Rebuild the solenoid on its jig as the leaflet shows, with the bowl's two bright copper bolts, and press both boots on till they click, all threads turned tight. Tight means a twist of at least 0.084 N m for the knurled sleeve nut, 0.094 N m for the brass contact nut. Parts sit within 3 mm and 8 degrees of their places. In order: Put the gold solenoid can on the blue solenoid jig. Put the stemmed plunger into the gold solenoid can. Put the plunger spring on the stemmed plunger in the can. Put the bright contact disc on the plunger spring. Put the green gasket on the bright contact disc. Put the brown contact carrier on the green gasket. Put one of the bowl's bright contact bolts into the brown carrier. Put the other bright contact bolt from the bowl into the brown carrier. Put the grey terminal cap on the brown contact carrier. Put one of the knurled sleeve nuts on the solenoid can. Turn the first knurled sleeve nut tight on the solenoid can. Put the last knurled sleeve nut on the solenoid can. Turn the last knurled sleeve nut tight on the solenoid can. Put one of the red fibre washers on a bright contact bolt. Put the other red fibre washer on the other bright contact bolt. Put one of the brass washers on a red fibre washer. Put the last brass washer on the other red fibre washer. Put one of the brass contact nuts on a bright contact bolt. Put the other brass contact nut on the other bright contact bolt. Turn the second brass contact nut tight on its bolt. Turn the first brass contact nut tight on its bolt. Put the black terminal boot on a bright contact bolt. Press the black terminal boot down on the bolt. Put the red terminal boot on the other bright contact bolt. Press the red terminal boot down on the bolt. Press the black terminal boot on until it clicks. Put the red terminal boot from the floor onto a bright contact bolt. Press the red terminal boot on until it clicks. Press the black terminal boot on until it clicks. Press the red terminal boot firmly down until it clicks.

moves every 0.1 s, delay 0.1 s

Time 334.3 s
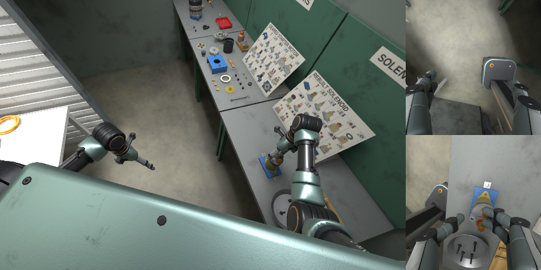C559 R582674328488599497594512531031t500475646i512524646m488523647e569617253 L426664313500600500597500475126t500575645i512426647m488426647e383598247

R498505508499557502500
R500505508500557502500
R503505508500557502500
R505505507500558502500
R507505506500557501500
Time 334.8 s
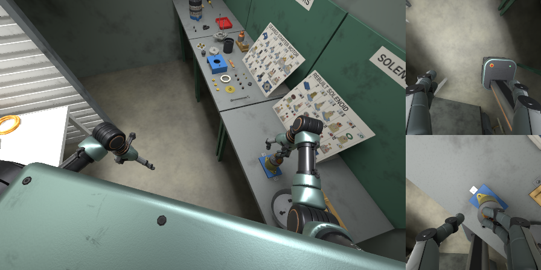C559 R583674333490599510573513433032t500475646i512524646m488524647e568617251 L426664313500600500597500475126t500575645i512426647m488426647e383598247

R509505504500557501500
R507503502501544501500
R503500500501521501500
R501499499m500503501
Rm500502500
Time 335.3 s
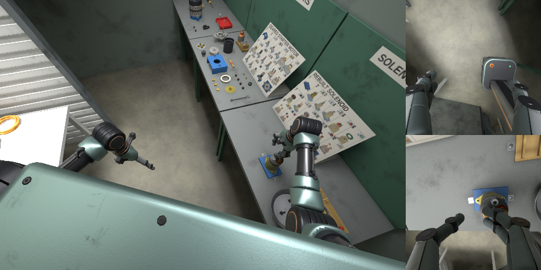C560 R586674335497599514522514403033t500475646i512524646m488526648e567618250 L426664313500600500597500475126t500575645i512426647m488426647e383598246

Rm500501500
Rm500500499
R500499498
R498499497500488500500m500499500
R494499496500464500500m500498500
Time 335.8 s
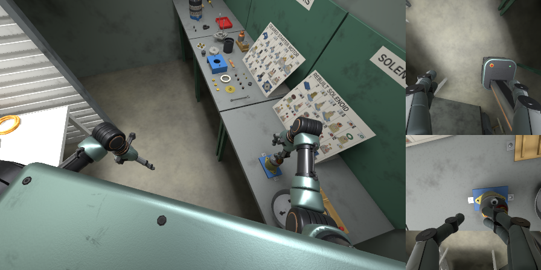C560 R586674334497599514524514404033t500475646i512524646m488526647e567618249 L426664313500600500597500475126t500575645i512426647m488426647e383597246

R493499494500449500500
R493499492501444500500
R494499491501443500500
R497499490500445500500
R498499489500444500500
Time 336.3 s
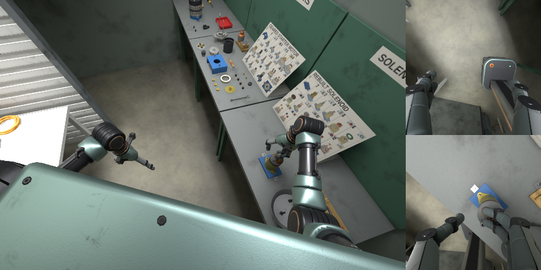C560 R581674330486599504596514475032t500475646i512524646m488524647e569617251 L426664313500600500597500475126t500575645i512426647m488426647e383598246

R500499489500445499500
R502500489500443499500
R504500490500443500500
R506499491500445500500
R508499493500444500500
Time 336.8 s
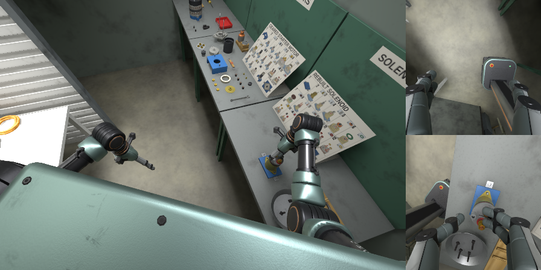C560 R583674325489599491577514563032t500475646i512524646m488524647e568616253 L426664313500600500597500475126t500575645i512426647m488426647e383598246

R509499494500444500500
R509499496500445500500
R510500497500444500500
R510500500500444499500
R510499502500445499500
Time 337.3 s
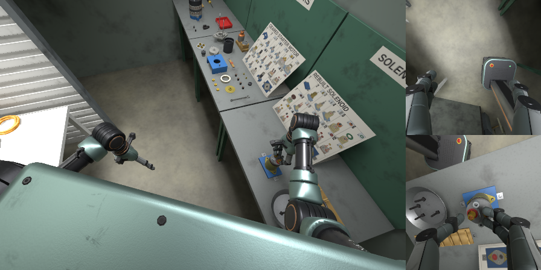C560 R588674323504599487474514595032t500475646i512524646m488524647e566616254 L426664313500600500597500475126t500575645i512426647m488426647e383598246

R509499504500443500500
R508499505500445500500
R506499507500444500500
R504499508500444500500
R502500508500444500500
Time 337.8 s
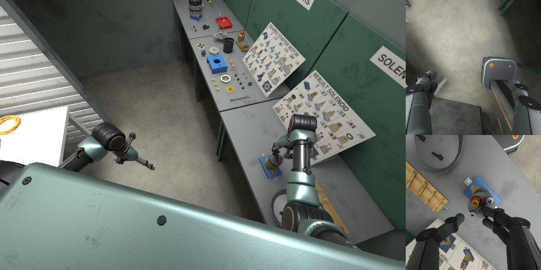C560 R592674327513599497404514523032t500475646i512524646m488524647e565617252 L426664313500600500597500475126t500575645i512426647m488426647e383598246

R500500508501445500500
R500501507501457500500
R500504502500479499500
R501505497500507500500
R502505492500535500500
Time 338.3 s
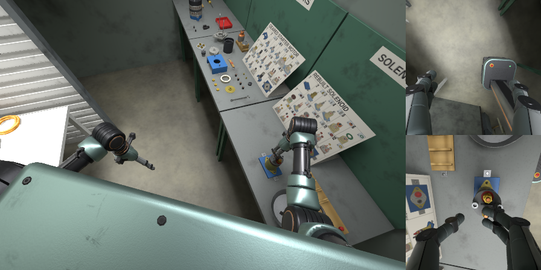C559 R592674331513599505405514471031t500475646i512524646m488523646e565618251 L426664313500600500597500475126t500575645i512426647m488426647e383598247

R503504489500551500500
R501504488499556500500
R499504488499558500500m500502501
R497504488499557500500
R495504489499557500500m500503501
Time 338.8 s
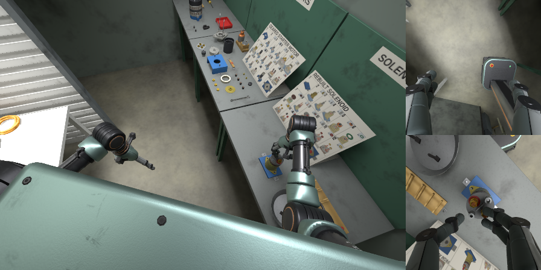C560 R591675326510599492424513564031t500475646i512524646m488522646e566617253 L426665313500600500597500475126t500575645i512426647m488426647e383598246

R493504490499558500500i500500501
R492504492499557501500m500503502
R491503494499557501500
R490503496498556501500i500499500m500503502
R490504499498556501500
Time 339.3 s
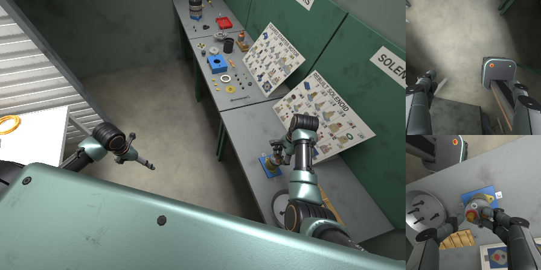C560 R586675324498599488519512597031t500475646i512524647m488523646e567616254 L426664313500600500597500475126t500575645i512426647m488426647e383598246

R490504501499557501500m500504503
R491504503499558501500
R492504504499558502500
R494504506499557502500
R496505507499558502500
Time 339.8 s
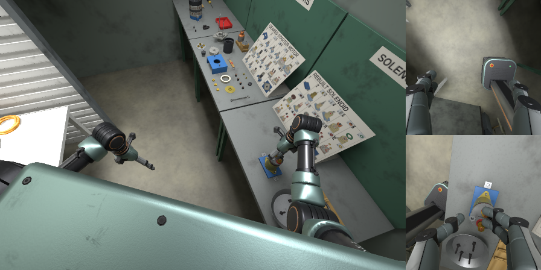C559 R582674327488599496590512542031t500475646i512523647m488523647e568616253 L426664313500600500597500475126t500575645i512426647m488426647e383598247

R498505508499558502500m500504502
R500505508500557502500
R503505508500557502500m500505502
R505505507500557502500
R507505506500557501500
